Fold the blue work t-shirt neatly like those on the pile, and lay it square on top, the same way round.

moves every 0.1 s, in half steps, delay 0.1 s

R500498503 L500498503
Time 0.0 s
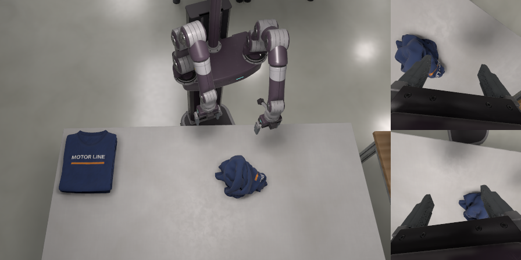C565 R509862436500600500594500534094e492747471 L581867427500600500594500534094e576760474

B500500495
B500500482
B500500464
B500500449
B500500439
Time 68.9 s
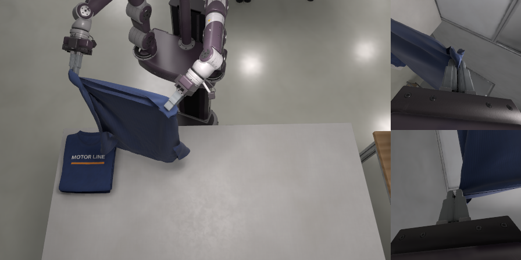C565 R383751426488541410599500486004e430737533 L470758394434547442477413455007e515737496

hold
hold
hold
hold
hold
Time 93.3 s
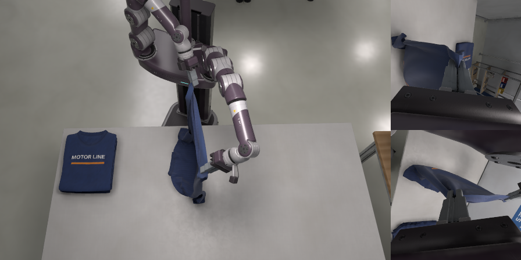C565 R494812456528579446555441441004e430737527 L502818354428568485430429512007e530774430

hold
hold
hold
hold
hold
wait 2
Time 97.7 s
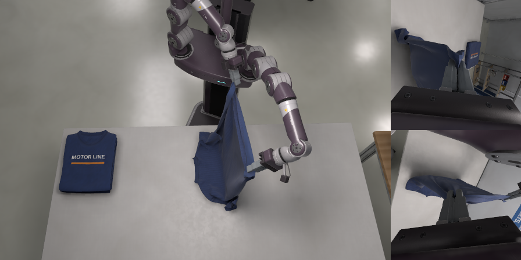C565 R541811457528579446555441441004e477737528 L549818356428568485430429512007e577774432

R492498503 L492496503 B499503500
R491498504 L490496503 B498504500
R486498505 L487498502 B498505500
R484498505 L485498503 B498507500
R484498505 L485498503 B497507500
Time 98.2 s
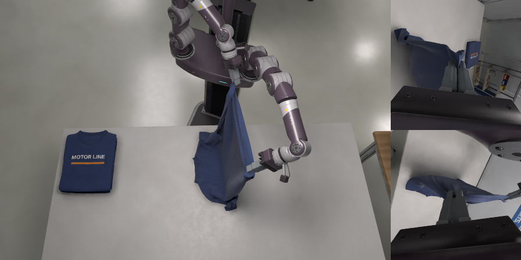C565 R541811457528579446555441441004e478737530 L549817356428568485430429512007e578773432

R482498503 L484498502 B497508500
R481498504 L482496503 B497509500
R478498504 L477496502 B496510500
R475498503 L477498502 B496510500
R474498505 L475496503 B496510500
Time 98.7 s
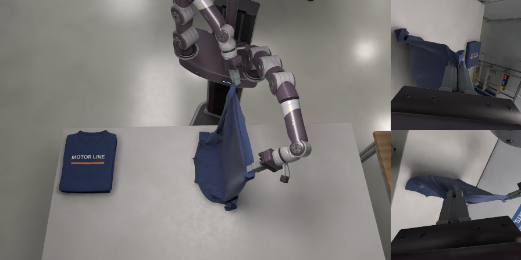C565 R541811457528579446555441441004e481737532 L549818356428568485430429512007e581772432

R474498505 L475496503 B495511500
R472498503 L472498503 B495512500
R472496503 L472496503 B495513500
R470498503 L471496501 B495514500
R468498504 L468498501 B495514500
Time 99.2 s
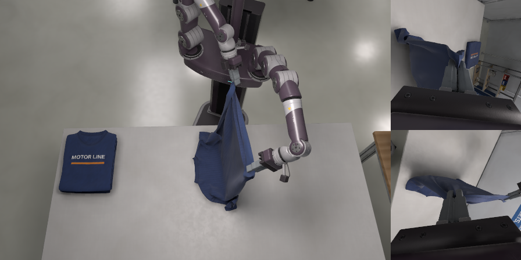C565 R541811457528579446555440441004e484737535 L549818356428568485430429512007e583771432

R468498504 L470498503 B495515500
R465498503 L467496502 B494515501
R465498503 L467496502 B494515500
R465498503 L467498502 B494515500
R462498503 L465498503 B494516500
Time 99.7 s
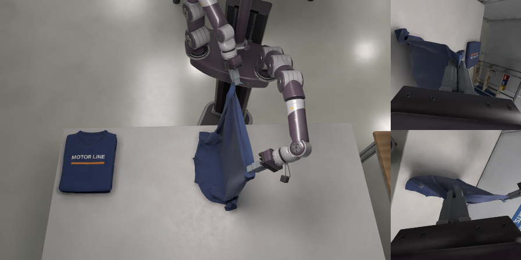C565 R541811457528579446555440441004e489738540 L549817356428568485430429512007e588771433

R462498503 L465498503 B493516500
R464498502498502501500 L464496502 B493517500
R464498505 L465496503 B494517500
R462498503 L465496503 B494517500
R461498501 L464498502 B493516500
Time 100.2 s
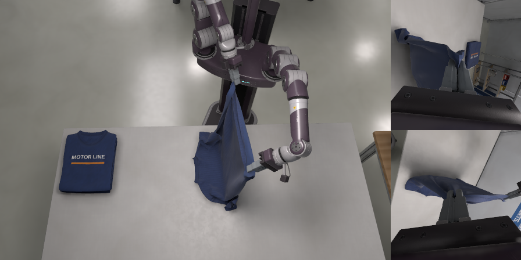C565 R542811457528579445555440442004e498738546 L549817356428568485430429512007e593770433

R460500502 L463498500 B493516500
R462498506 L464498502 B494517500
R462498503 L465498503 B494517501
R464500502 L466498501 B494516501
R464500502 L468496501 B494516500
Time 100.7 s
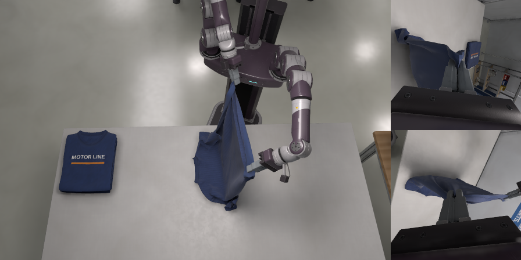C565 R542811457528579445555440442004e512739551 L549818356428568485430429512007e598772432

R464498505 L467496502 B494516500
R465498503 L467496502 B494516500
R465500503 L467498502 B494515500
R467500502 L468498501 B494514500
R468500504 L471498501 B494514500
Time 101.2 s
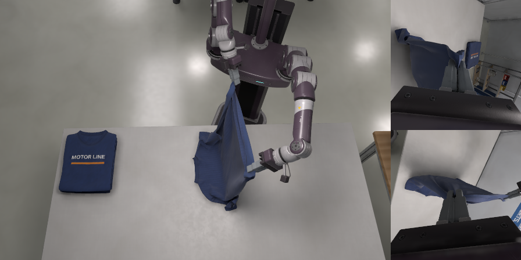C565 R541811457528579445555440442004e525740552 L549818356428568485430429512007e603773432

R468498504 L470496503 B495514500
R471498504501502502500 L472496503 B495513500
R472500503 L474498502 B495513500
R474500502 L474498502 B495512500
R475498503 L476496501 B496511500
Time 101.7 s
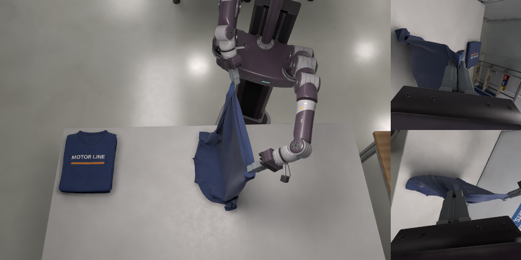C565 R541811457528579445555440442004e536739551 L549818356428568485430429512007e606775432

R476498505 L478498501 B496511500
R478500504 L478498501 B496510500
R481500501 L481498501 B496509500
R482498503 L484498502 B497508500
R484498505 L485498503 B497508500
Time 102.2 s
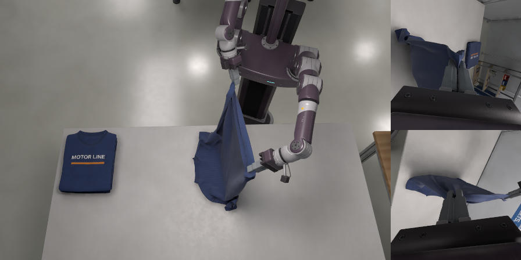C565 R542811457528579445555440442004e542739550 L549818356428568485430429512007e609777431

R485500503 L487498502 B498507500
R488500504 L487498502 B498506500
R490498503 L490496503 B498505500
R490498503 L491496502 B498504500
R492498506 L494496502 B499503500
